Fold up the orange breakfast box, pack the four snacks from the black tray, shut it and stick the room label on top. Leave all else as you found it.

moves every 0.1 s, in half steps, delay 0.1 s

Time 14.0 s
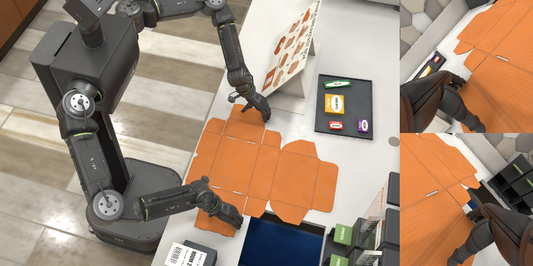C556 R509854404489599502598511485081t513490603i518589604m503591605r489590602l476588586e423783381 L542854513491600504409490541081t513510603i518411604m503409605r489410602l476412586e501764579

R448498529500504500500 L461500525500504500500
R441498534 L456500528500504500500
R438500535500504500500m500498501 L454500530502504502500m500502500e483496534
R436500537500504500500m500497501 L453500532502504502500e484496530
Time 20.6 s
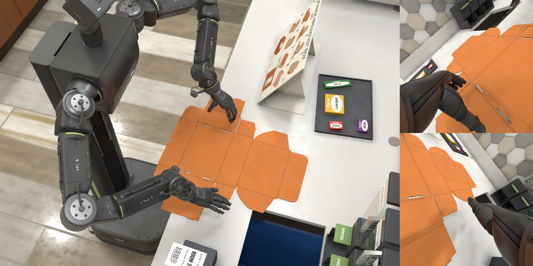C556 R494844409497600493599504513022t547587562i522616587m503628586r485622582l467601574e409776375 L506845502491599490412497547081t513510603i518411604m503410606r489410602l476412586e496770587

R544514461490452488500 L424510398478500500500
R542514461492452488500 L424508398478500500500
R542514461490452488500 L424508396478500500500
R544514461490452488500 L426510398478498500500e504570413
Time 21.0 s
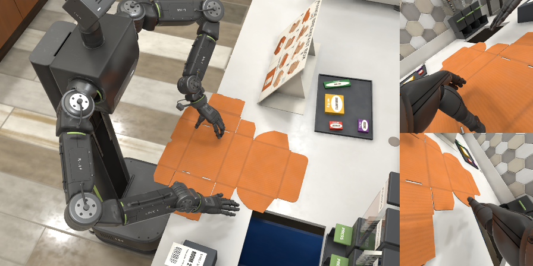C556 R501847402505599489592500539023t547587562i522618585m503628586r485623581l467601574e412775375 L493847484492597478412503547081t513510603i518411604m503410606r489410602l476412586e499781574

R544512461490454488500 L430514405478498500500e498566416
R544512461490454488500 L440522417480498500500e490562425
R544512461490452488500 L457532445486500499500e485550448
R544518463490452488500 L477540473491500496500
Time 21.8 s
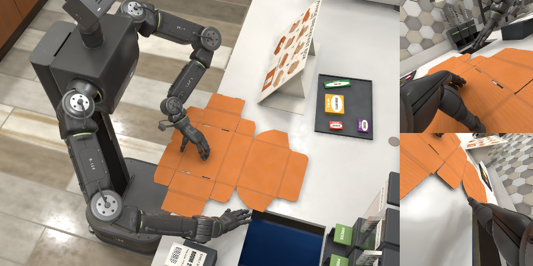C556 R515855390522597486564497577023t547587562i522618585m503628586r485623581l467601574e424782381 L482854468501593463413518546081t513511603i518411604m503410606r489410602l476412586e495796560

L486502508482500454500e459554511
L485502505484500456500e455556514
L491502504488500467500e463544511
L495502505
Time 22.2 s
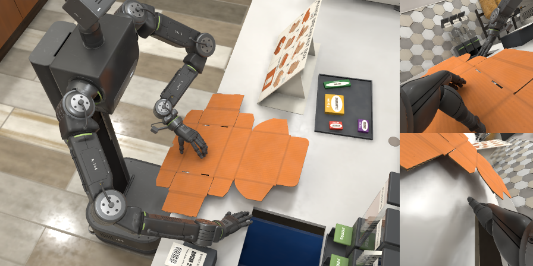C556 R516858390524596486561497579023t547587562i522618585m503628586r485623581l467601574e426785383 L481854469524586455422545543081t513511603i518411604m503410606r489410602l476412586e488806562

hold
hold
Lt499500500
L500500502
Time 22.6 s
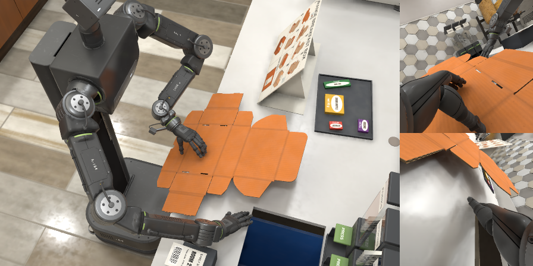C556 R516858390524596486561497579023t547587562i522618585m503628586r485623581l467601574e426785383 L481854469527584453423548542081t513511603i518411604m503410606r489410602l476412586e487807562

hold
hold
hold
R499498504 Lt498500500
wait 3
L498500502497500493500
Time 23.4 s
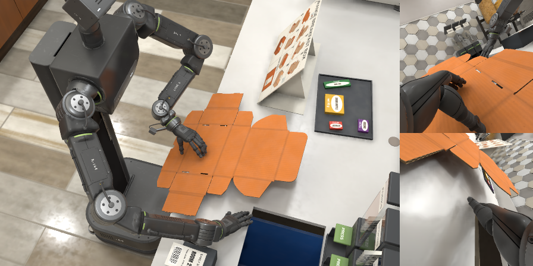C556 R516858390524596486561497579023t547587562i522618585m503628586r485623581l467602574e426785383 L481854469527584454423548542081t513511603i518411604m503410606r489410602l476412586e487807562

R501498506 L497502504496500489500e485514505
R513504527505498495500 L495502503496500489500t498499500
R527508550510496490500 Lt498499500
R538514568513494486500
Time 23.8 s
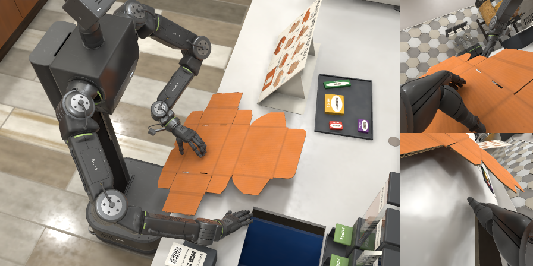C556 R517858392525596487561495579023t547587562i522618585m503628586r485623581l467601574e426786383 L480854469531582452425552541081t513511603i518411604m503410606r489410602l476412586e485809563

R543516573513492484500
R545516576513492484500e535536539
R544516578513492484500
R544516578513494484500
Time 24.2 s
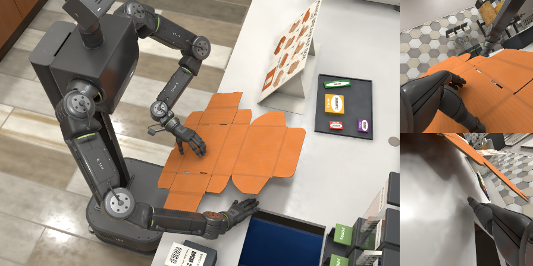C556 R526861405534594497555482581023t547587562i522618585m503628586r485623581l467601574e432793390 L480854469531582452425552541081t513511603i518411604m503410606r489410602l476412586e485809563

R544516578513494484500 L500500502500500500500
R545516576515494485500 L502498500504500509500e496502509
R543514573513492484500 L504498501506500520500e493502517
R528512554510494488500 L506498499509500526500e492502521
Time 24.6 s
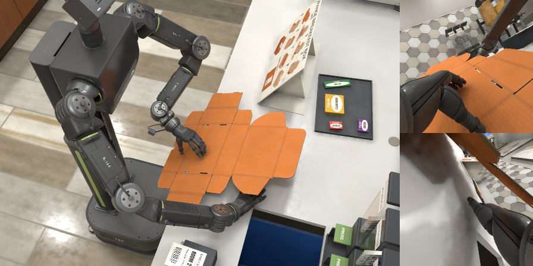C556 R534864418542591506550471581023t547587562i522618585m503628586r485623581l467601574e438800399 L481854469527584454423548542081t513511603i518411604m503410606r489410602l476412586e484809564

L508498500511500530500
L509498498512500535500t498499500
R499496504 L509498498513500539500t498498500
R495484507500500502500 L502500500515500541500
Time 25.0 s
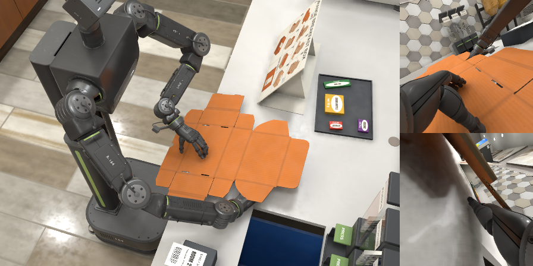C556 R536865422545589509548467581023t547587562i522618585m503628586r485623581l467602574e440802402 L481855469510591460415529544081t512511603i518411604m503410606r490409602l476412586e485808566

R490470512501502504500 L495502503515500539500
R486458518 L489504504515500539500t500498500m500501500
R484456521503502505500 L485508505515500537500t501501500r499503501e522476490
R487466516 L487508504513500529500m499506501r499506502e518482489
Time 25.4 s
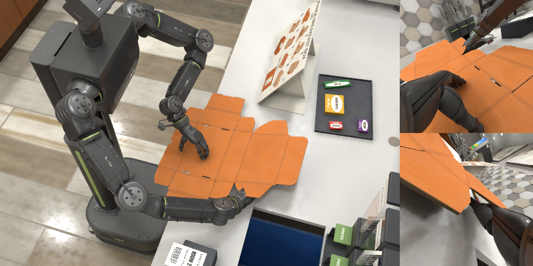C556 R534860424543590509550468581023t547587562i522618585m503628586r485623581l467602574e437799397 L481854469491594467411507546081t512509603i518411604m504404604r490404600l476412586e488804565

R492480511 L489510504t501502500m499509502r499508503
Lm499511502r499510504
Lm498511502r498511504
Lm498511502r498512504
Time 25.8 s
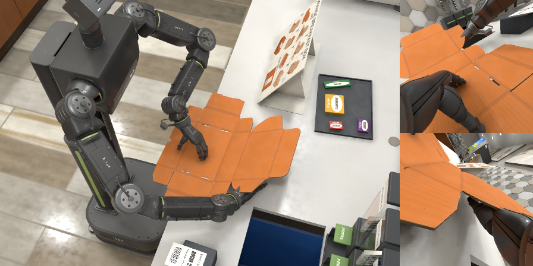C556 R533858425543590510550467580023t547587562i522618585m503628586r485623581l467601574e436798396 L480854469485594470411501546081t513511603i518411604m504407604r490405601l476412586e490803565

Lm498511502r498512503
R488486508501498504500 Lm498510502r498513503
R470468519502498509500e489472471 Lm498509502r498512503
R452454528506496513500e480456456 Lm498507502r498512503
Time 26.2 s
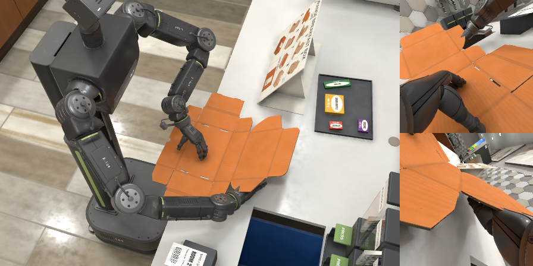C556 R532856426541590511550467580023t547587562i522618585m503628586r485623581l467601574e435797394 L480854469486594470411501546081t513510603i518411604m504412605r490409601l476412586e490803565

R439448533507494518500
R433450534506492520500
R430454536504490521500 Lm499505502
R426464535502490523500
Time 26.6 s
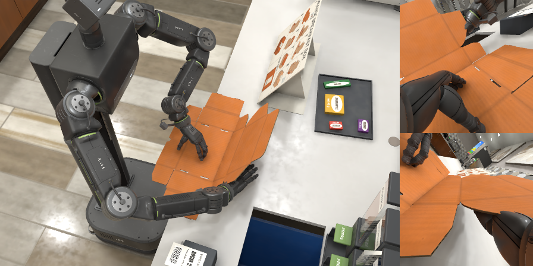C556 R521848431532594516550469581023t546587563i522618585m503628586r485623581l467602574e431789386 L480854469486594470411501546081t513510603i518411604m503412605r490409602l476412586e490803565

R421474532498492524500 Lr498511503
R417484531493492525500 Lm499504502
R417494531487494528500e490450476 Lm499503501r499510503
R419504528482496529500 Lm499502501
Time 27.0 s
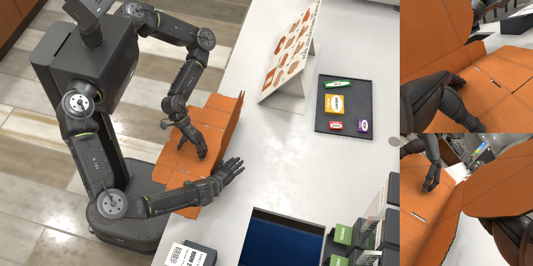C556 R508845436518597515550478584022t544588563i522618585m503629586r485623581l467602574e427782382 L480854469486594470411501546081t513510603i518411604m503413606r489410602l476412586e490803565

R422514524476500530500 Lm499502501
R427520521470504529500 Lm499502501
R437520521465506526500t504498500 Lm499501501
R454516518468506518500
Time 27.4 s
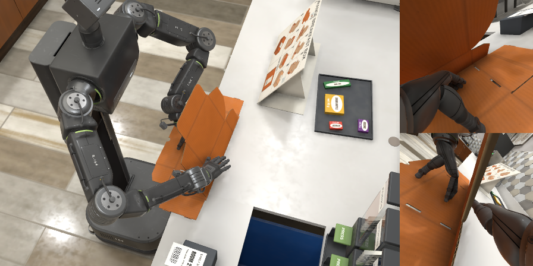C556 R497848439504600502552496585022t544589562i522618585m503629586r485623581l467602574e427777380 L480854470486594470411501546081t513510603i518411604m503412606r490410602l476412586e490803565

Rt505497501
Lm499500500r499510502
R495502503t506497501
R504498499504498499500t507497501
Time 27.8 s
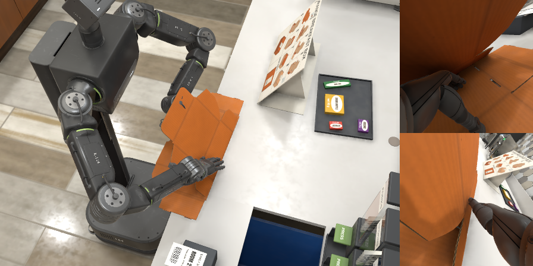C556 R492849440498600491555508583023t544588562i522618585m503629586r485623581l467602574e430774380 L480854470486594470411501546081t513510603i518411604m503412606r490410602l476412586e490803565

R520494494518494493500 Lm499499500r498510502
R537486487527494485500t507497501
R554480482533494478500t506498500l500501498 Lm498498500
R569478478530496471500t503499500 Lr498511502
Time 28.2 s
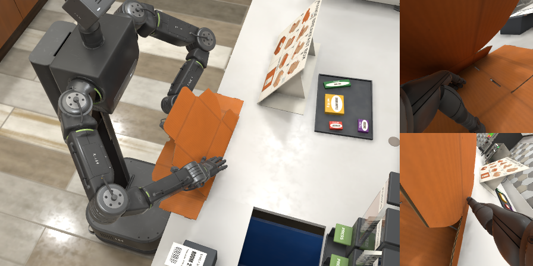C556 R497847439504600504552495585025t549586563i522618585m503629586r485623581l467602573e428776380 L479854470486594470411501546081t513510603i518411604m503412605r490409602l476412586e490803565

R580484476524498468500t503499500 L496512501
R588492474518502467500t500501500e509538518
R591502470514506470500 Lm499498500
R591514468508510471500 Lm499497500r499511503
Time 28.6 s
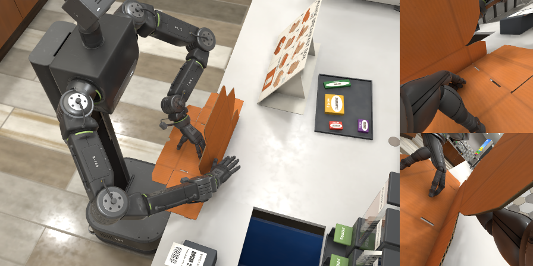C556 R511845435520597516549476584025t550586562i522618584m503629586r485623581l467601574e429782383 L479854469486594470411501546081t513510603i518411604m503412605r489410602l476412586e490803565

R588528466501512472500t498501500
R570532454498514479500t498501500
R540528436497518493500t497501500 Lm499497500
R514518437497516504500 Lm499496500
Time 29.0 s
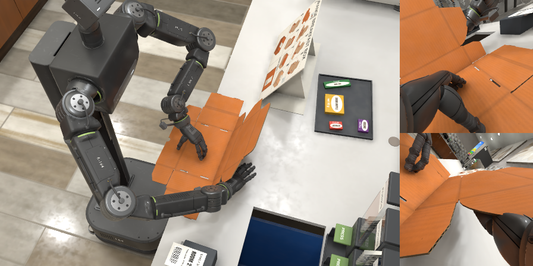C556 R524850428532594515552470580024t548587562i522618584m503629586r485623581l467601574e432790388 L479854470486594470411501546081t513510603i518411604m503411605r490410602l476412586e490803564

R502508456
hold
hold
R500500500
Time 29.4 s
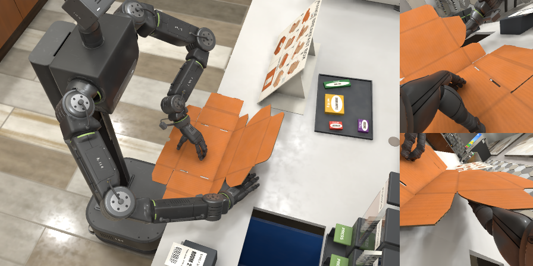C556 R524851422531594513556471578024t546587562i522618584m503629586r485623581l467602574e431789387 L479854470486594470411501546081t513511603i518411604m503411605r489410602l476412586e490803565

Lm500497500
Ri500499500
hold
hold
R500502500i500504495
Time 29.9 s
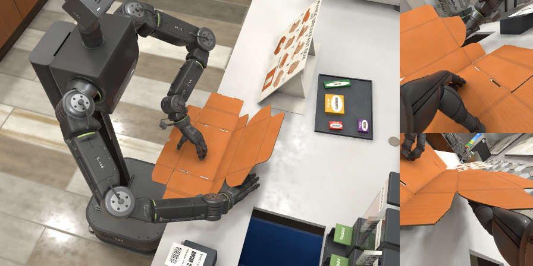C556 R524851422531594513556471578022t546587562i522616587m503629586r485623581l467602573e431789387 L479854470486594470411501546081t513511603i518411604m504408606r490410602l476412586e490803565

Lr498511503
hold
Lm499500499
Lm499501499
Rl500500499 Lm500502500
R494498497502502500500 L496508501501502506500
R473492472503506505500 L499490504501508504500
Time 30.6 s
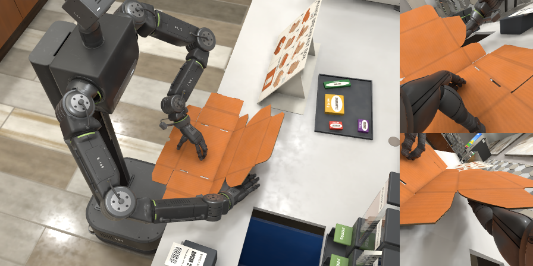C556 R524851422531594513556471578024t546587562i522618585m503629586r485623581l467602574e431790387 L479854470486594470411501546081t513511603i518411604m503409605r490410602l476412586e490803564

R447484445504512511500l500500499e454470463 L505470507502516502500
R429478423503516515500e438458454 L512462510505528497500r498510503
R418474415503518517500e431454454 L518466514503538493500r500498500
R417472413505518517500l499503497e430456460 L523478517504546489500r501492498
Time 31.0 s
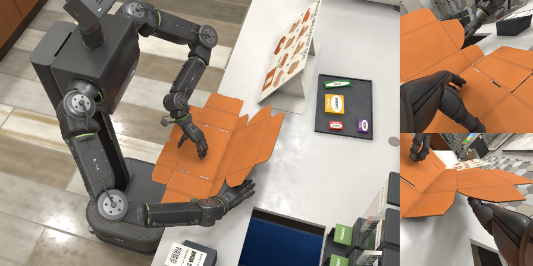C556 R516849413526596513563473573024t546587562i522618585m503629586r485623581l468600576e422784380 L481850470484595474416501555081t513511603i518411604m503410605r488420605l476412586e493797567

R416474415505518517500 L525486519504548489500r501491497
R413476421503518517500 L527488519505548487500r501494498
R407476430501520516500l500500499 L527490519505548487500
R397478452497524518500l500500499 L527490517505548487500e524434511
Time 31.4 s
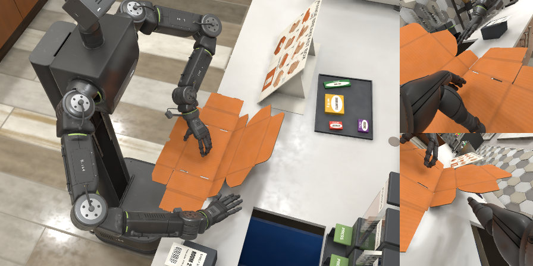C556 R502845399519597512573478565024t546587562i522618584m503629586r485623581l467602573e409777375 L485847473484597480434505575081t513510603i518411604m503410605r489411602l476412586e497787571

R393480476495526517500l500501498 L525490517505546487500
R420486495 L518492514504532491500
R455492502497510506500
hold
